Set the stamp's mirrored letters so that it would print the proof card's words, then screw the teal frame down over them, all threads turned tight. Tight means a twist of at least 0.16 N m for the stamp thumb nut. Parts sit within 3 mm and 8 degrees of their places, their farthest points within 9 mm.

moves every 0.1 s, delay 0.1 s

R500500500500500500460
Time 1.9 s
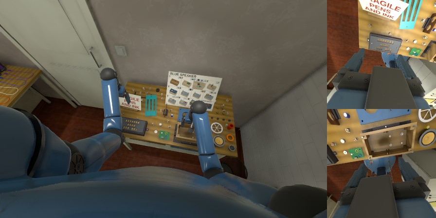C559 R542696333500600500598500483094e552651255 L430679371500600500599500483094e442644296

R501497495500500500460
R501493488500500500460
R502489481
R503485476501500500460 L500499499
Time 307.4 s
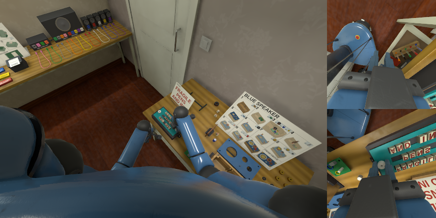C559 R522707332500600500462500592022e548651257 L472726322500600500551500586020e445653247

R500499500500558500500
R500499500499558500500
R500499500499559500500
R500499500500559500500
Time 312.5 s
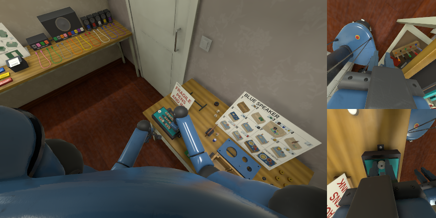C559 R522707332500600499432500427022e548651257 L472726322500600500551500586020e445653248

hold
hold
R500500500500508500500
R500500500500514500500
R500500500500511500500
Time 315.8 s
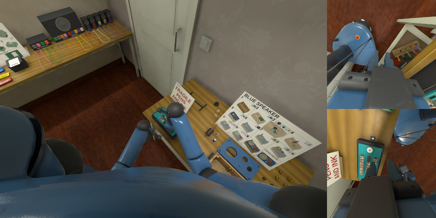C559 R512685325499600502456501410034e546651255 L472726322500600500551500586020e445653247

done
